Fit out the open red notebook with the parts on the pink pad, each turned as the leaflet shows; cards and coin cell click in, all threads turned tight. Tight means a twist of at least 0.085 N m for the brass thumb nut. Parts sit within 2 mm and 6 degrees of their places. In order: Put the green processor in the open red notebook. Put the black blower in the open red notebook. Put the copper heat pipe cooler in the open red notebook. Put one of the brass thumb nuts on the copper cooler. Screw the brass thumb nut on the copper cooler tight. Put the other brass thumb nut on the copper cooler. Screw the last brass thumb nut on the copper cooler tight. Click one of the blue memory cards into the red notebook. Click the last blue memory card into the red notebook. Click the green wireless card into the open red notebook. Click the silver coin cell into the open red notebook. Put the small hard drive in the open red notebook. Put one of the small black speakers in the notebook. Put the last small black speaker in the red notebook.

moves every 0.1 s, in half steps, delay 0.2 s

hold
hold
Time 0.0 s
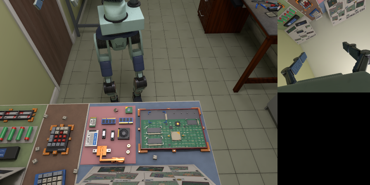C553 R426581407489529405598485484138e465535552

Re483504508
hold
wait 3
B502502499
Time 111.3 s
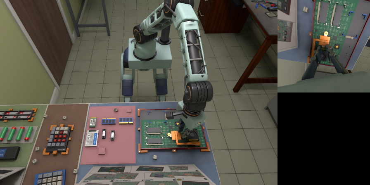C553 R544683337498600498451500587020e535588422

R407488530489454515500
R393494535487448515512
R387498537485444517500
R387500535481444515515
R387500537481442513500
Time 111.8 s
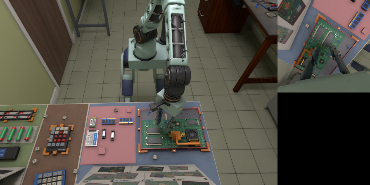C553 R519681345489598484419501559046e524576437

R391500535480444511514
R397502532480448509500
R409508528482456507508
R425514523486464505500
R449518516490474502500
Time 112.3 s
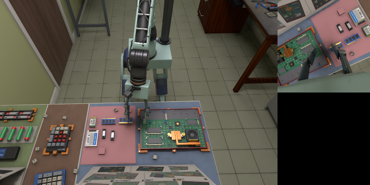C553 R490682354496592461401501512070e508568453

R468520509494482502500
R484518505
R494514502
R500510500500500500503
R502504500500500500503
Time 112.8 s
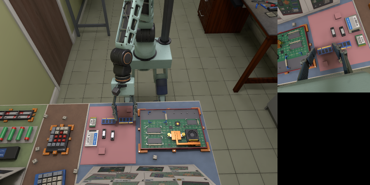C553 R482686356501590456400500498070e504568452

R500502500
hold
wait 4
R500504500
R500508500500498500500
R500512498
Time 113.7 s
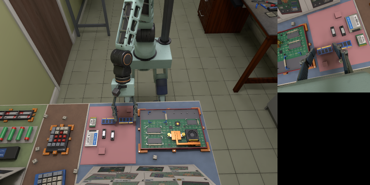C553 R482687356501590456400500498073e504569452

R500514498
R502514500
R502512500
hold
R500504500
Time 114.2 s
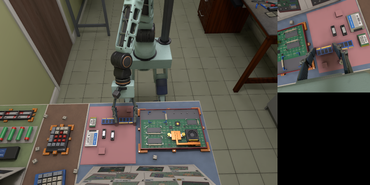C553 R482690356501590456400500497073e503569449

hold
hold
hold
R500500500500500500485
hold
hold
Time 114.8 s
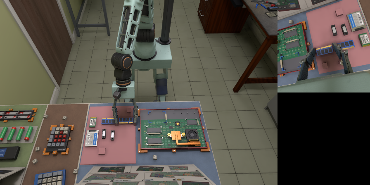C553 R482691356501590456400500497073e503569449

hold
hold
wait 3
R500496500
R500490500
R500480498
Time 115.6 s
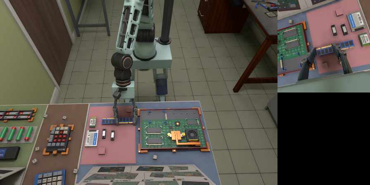C553 R482691356501590456400500497067e503569449

R504474496500498500500
R514470489
R523470481
R539474468
R554478456
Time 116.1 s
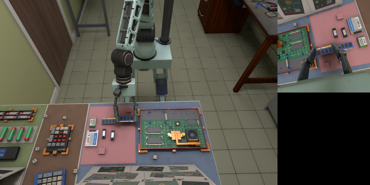C553 R485684354502590456400500496067e505569452

R570488445
R579496438
R581502436
R575506441
R560510451498500498500
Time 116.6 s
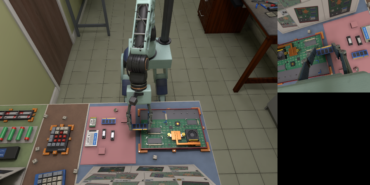C553 R504681339501590457400499497067e511571444

R546512462
R531512475
R517514487
R508512494
R502508498
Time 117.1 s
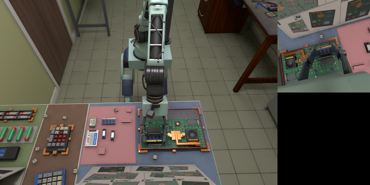C553 R515685330501590456400500497067e517575436

R500504500
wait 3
R500500500
hold
hold
R500502500502502500500
R500504500
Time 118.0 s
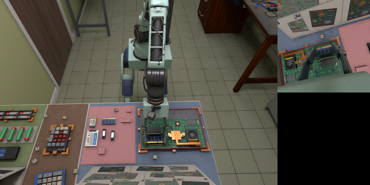C553 R516686330502590456400500497067e517575435

R500506498
R500508500
R500510500502500502500
R500508500
R500506498500502500500
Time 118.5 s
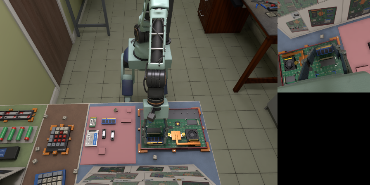C553 R516688330501590457400500498067e517576433

R500506500
R500508500
R500510500
R500512500
R500516500
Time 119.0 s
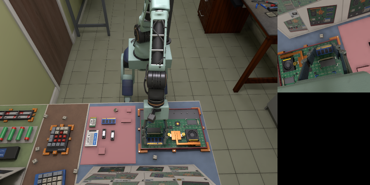C553 R516689329500590457400500498067e518577433

R500518500
R500502498500500500500
hold
hold
hold
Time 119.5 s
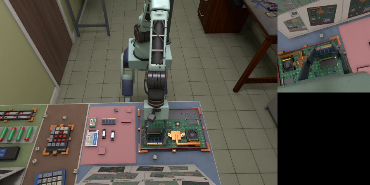C553 R516689329500590457400500498067e518577433

hold
hold
R500500500502500500510
R500500500502500500506
hold
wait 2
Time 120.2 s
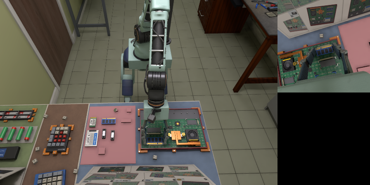C553 R516689329500591458400500498073e518577433

R500498500
R500492500
R498482500
R496476502500502500497
R486474507500512500500
R475472513498522500493
R459474520498534500500
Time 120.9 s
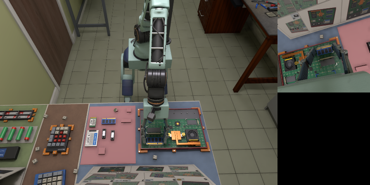C553 R515685330500591457400500500071e518575435

R443482526498548500494
R431490533498558502500
R420496540498568502494
R412500542498574502500
R410504544498576502493
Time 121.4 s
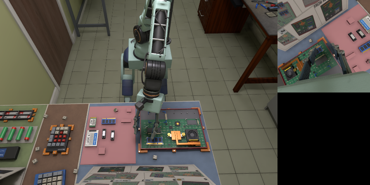C553 R500680337481589459409500541058e524574441

R412502544498574504500
R414500544500574506494e549530466
R418504542500570504500e544536456
R425508535500564504497e532538451
R435512531500554504500
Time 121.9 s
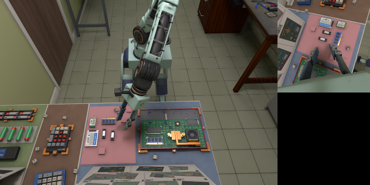C553 R476680348457588480457500590043e534580435

R451516524500542504500
R467518517500528504500
R482520511500514502500
R492516504500506500500
R498512500
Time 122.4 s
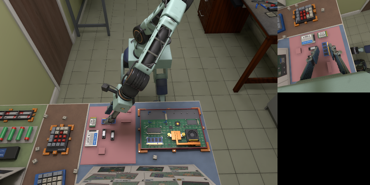C553 R462684355450586498496499600041e538587425

R500508498
R500504500
hold
hold
hold
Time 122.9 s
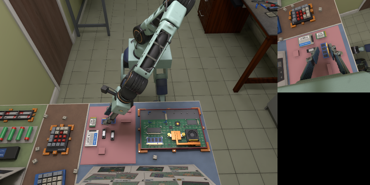C553 R462686355450587499497499600041e538588424

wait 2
R500504500
R500508500
R500512502498502500500
R500516502
R500516502
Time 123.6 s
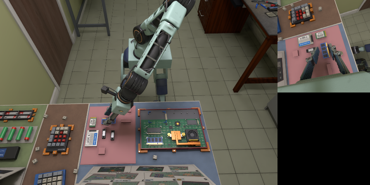C553 R462688355450587499498500600041e538588424

R500512500
R500506500
R500504500
hold
hold
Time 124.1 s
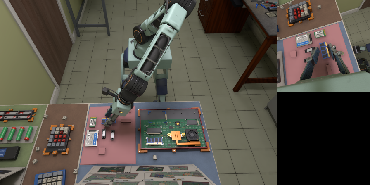C553 R462690356450586499498500600041e538589423

hold
R500500500500500500479
hold
hold
hold
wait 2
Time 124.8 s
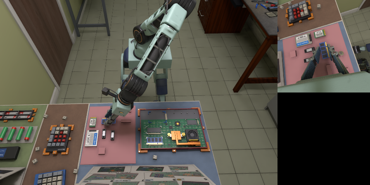C553 R462690356450587499498500600029e538589423

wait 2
R500494500
R500490500
R502482500
R504474500500496500500
R508470498500484500500
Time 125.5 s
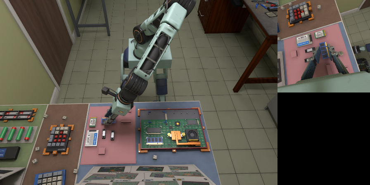C553 R462688356450587499498500600029e538588424

R514470495500474500500
R522476493500462500500
R530484491500448502500
R538492488500436500500
R544496488500428500500
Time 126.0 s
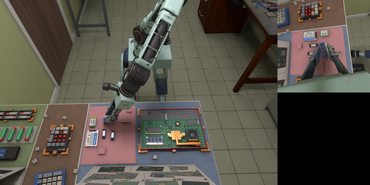C553 R466681354452586484468500595029e534580435

R543498486498426500500
R544500488500426498500
R544500488500428498500
R542496488500430498500
R538496490500436500500
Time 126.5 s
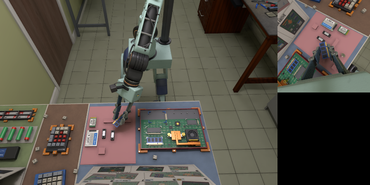C553 R478681351474587457415500553029e517570450

R534498491500440500500
R536498490500440500500
R536498490500438500500
R538498490500436500500
R542500488500432500500
